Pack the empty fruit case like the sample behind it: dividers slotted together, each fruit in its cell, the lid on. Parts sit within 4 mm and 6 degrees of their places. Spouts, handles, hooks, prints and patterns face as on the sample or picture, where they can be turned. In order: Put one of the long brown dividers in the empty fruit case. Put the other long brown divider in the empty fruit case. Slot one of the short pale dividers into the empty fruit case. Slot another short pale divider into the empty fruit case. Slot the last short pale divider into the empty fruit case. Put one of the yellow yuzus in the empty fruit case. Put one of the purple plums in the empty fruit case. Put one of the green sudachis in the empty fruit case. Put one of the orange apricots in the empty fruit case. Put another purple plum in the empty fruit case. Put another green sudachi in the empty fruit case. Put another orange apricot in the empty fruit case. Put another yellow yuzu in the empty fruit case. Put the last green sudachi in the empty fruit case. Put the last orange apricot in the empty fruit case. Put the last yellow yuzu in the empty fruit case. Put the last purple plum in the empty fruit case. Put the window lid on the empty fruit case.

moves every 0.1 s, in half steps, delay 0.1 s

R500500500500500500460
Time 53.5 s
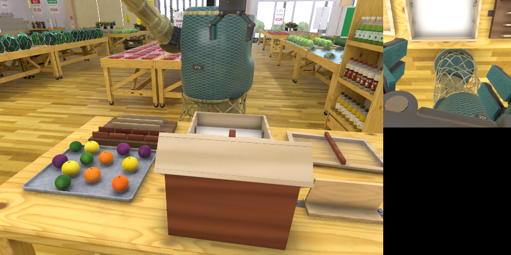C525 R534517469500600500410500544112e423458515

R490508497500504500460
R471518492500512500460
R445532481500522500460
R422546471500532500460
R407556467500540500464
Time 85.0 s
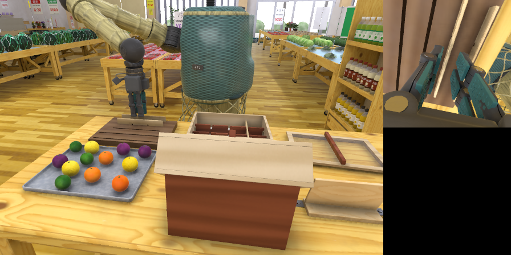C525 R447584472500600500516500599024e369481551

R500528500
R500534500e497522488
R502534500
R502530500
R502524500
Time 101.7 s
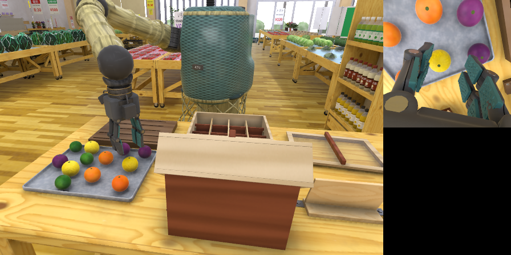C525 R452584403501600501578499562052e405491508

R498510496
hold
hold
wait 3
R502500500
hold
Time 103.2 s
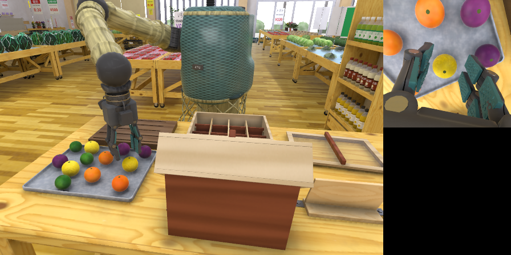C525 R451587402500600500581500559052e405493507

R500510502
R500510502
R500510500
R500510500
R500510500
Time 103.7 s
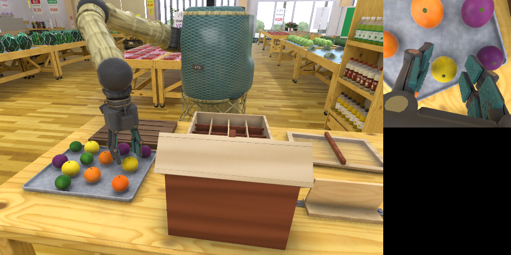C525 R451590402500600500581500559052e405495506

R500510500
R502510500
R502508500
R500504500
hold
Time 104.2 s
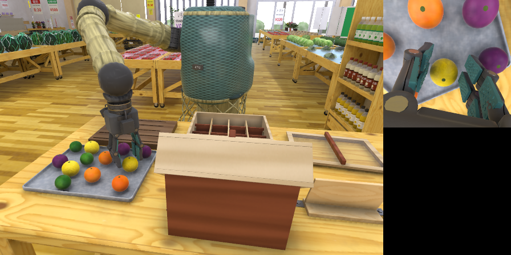C525 R451593402500600500581500559052e405496506

R500500500500500500488
hold
hold
hold
hold
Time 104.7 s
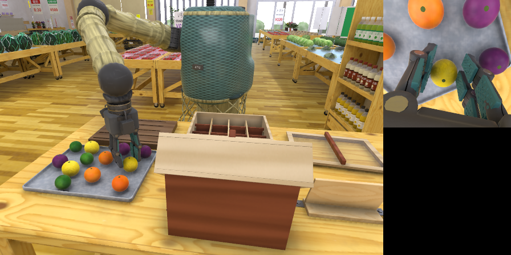C525 R451593402500600500581500559042e405497506

hold
R500480500
R502454502
R511422505
R526408511
R561426525
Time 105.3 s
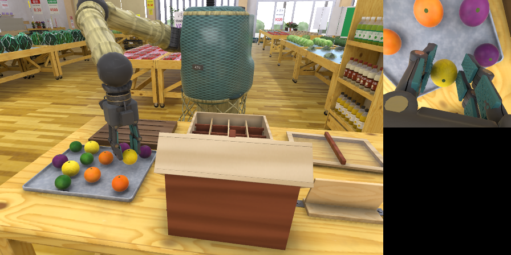C525 R453581403500600500581500559042e406489508

R595458539
R612484543e537460493
R618496542
R622498539
R621500535
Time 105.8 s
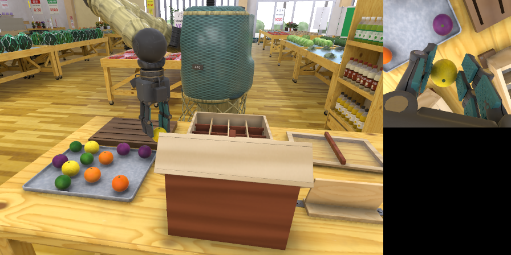C525 R480573413500600500581500559042e416479506

R623500533
R621498531500500500500
R623500531
R623500529
R623500529
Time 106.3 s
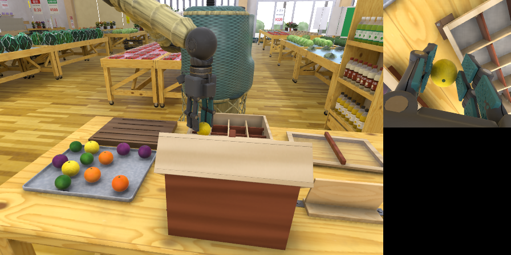C525 R510573421499600500581501558042e430476501

R623498529
R625498529e586492481
R618502528e587494483
R597520522
R573542517
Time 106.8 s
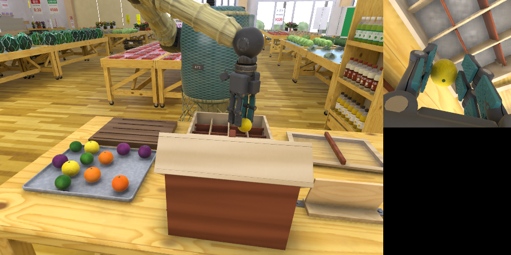C525 R543574429499600500581501559042e453474496

R539554507
R512554501
R501542496
R501530496
R502514498
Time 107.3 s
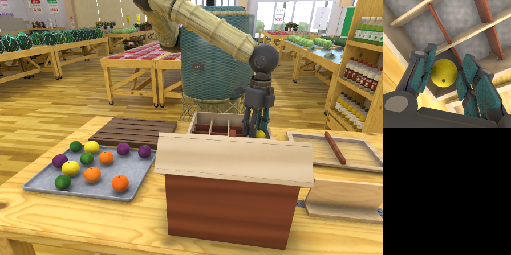C525 R553586431500600500581500559042e462481492

hold
hold
hold
hold
hold
R500498498
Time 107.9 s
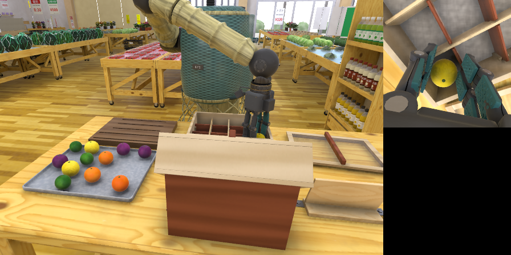C525 R554588431500600500581500559042e462482491

R500498498500500500504
hold
R500496500
R499480504
R491464505500496500500
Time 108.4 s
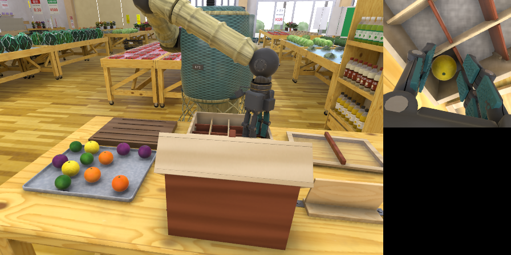C525 R554587431500600500581500559046e462481492

R464454502500476500500
R435458496500454500503
R410476491500436500500e415504515
R400494488500424500500e407520514
R394502487500420500500e401528516
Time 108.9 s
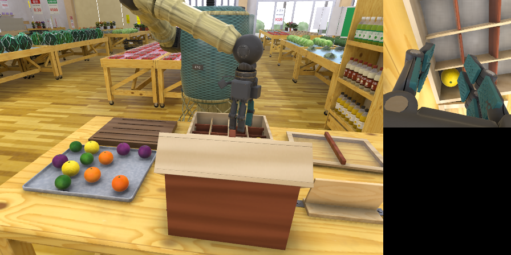C525 R535578429500600499546501589049e443481495

R392502489502420500500e405530518
R392502489502418500500
R394502489500420500500
R394502489498420500500
R394502489500420502500
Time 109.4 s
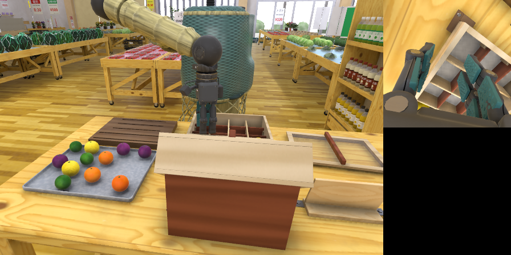C525 R506579426501600500472501596049e417489502

R392502489500418502500
R394502489500420500500
R394502489500420500500
R396504489500420500500
R402512490500426500500
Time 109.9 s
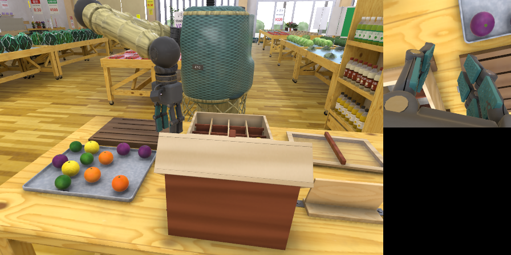C525 R476580423501600500413501549049e398498511

R414522490498434502500
R443530493498456502500
R473530497500478502500
R492518499
R498506500500498500500
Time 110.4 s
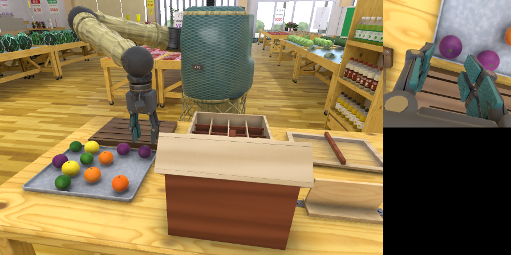C525 R462586421500600500401500516049e391504514

hold
hold
hold
R502504500
R502508500
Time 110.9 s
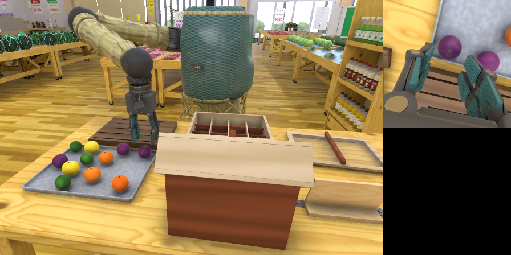C525 R462587421500600500401500516049e391504515

R502512500
R500512500
R500510502
R500510502
R500510500
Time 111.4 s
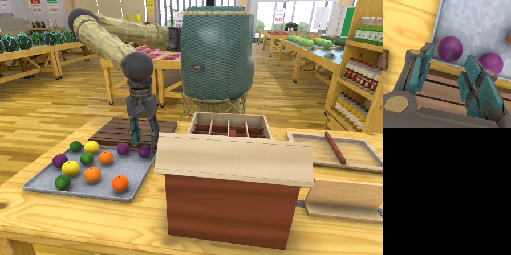C525 R462590421500600500401500516049e391505514

R500512500
R500512500
R500510500
R500510500
R502510500
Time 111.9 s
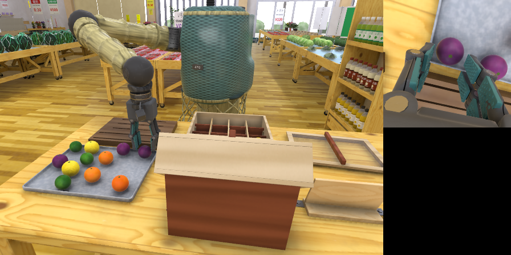C525 R462593421500600500401500516049e391507514

hold
R500502500
R500500502500500500488
hold
R500500500
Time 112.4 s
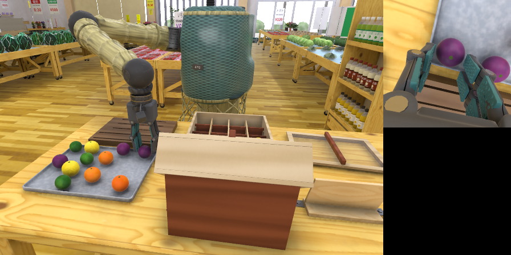C525 R462594421500600500401500516041e391507514

hold
hold
hold
R500480500
R502454500
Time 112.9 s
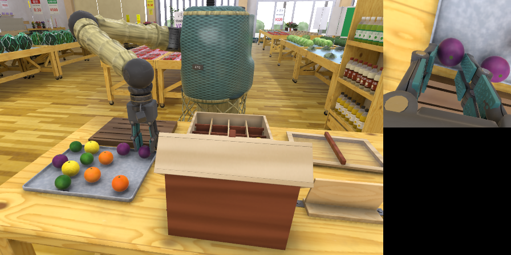C525 R462594421500600500401500516039e391507514

R514426502
R535412506
R570424509
R601450516
R619480517
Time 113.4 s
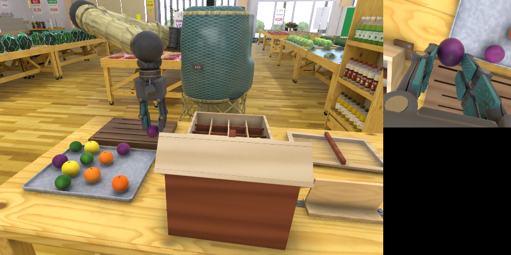C525 R473575423500600500401500516039e394498513

R623494519
R623500519
R623500519500500500500
R623500519
R623498519
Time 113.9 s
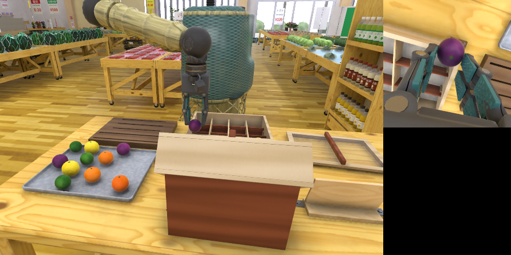C525 R507573428500600500401500516039e412494503

R623498519
R621502519
R603520515
R576540513
R539552507
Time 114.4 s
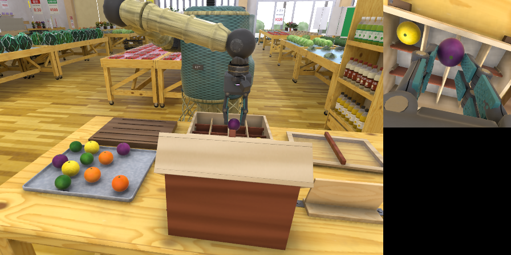C525 R538576433499600500401499516039e434493493

R512554502
R500544500
R498530500
R500516500
hold
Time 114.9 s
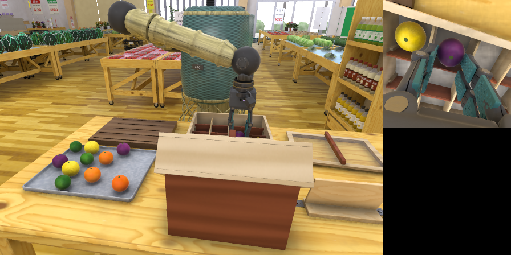C525 R541588434500600500401500516039e439500490

hold
hold
hold
R500500500500500500506
hold
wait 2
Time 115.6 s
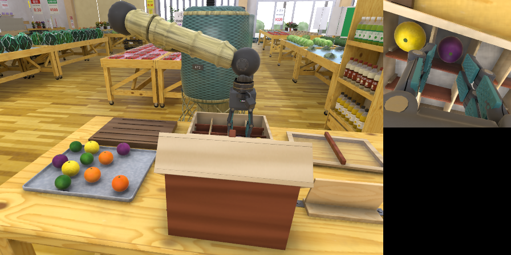C525 R541588434500600500401500516045e439500490

R500496500
R498476500
R490458497500504500500
R458454487500518500500
R420462476500534500500
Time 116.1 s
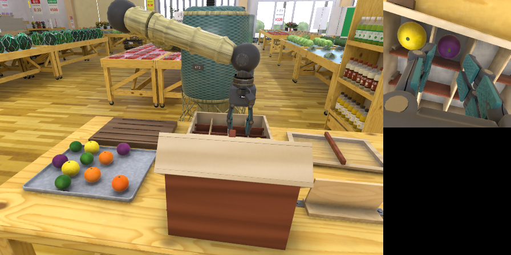C525 R539582433500600500402500519045e436496492

R393478465500546500500
R382494462500552500500
R380502462500554500500
R378502461500554500500
R378500459500554500500
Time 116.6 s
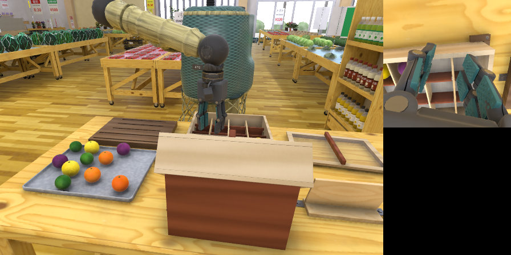C525 R509578423500600499420501560045e417494500

R382500456502552502500
R383500452502554502500
R385502452500554502500
R383502448498554500500
R386502446498552500500
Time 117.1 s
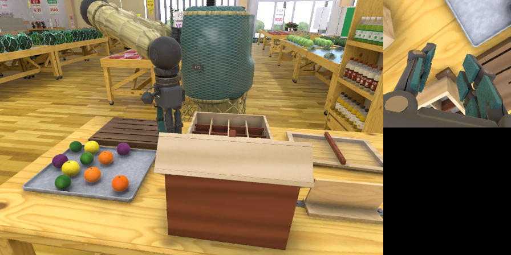C525 R480579412500600500456500590045e408495505

R390502441500552502500
R392502439500554502500e500510498
R389502435500554500500e507514491
R391502435498552500500e510522487
R391502433498554502500
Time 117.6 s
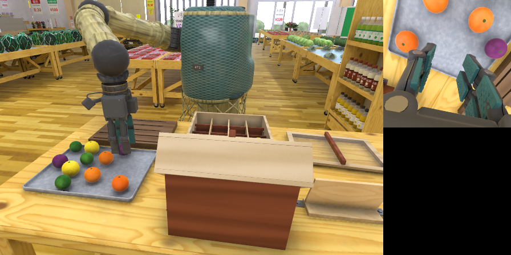C525 R449579396501600501505499600045e406499505

R395506434500552502500
R406512439500548502500
R417522446498544502500
R443530463498528502500
R473532481498514502500
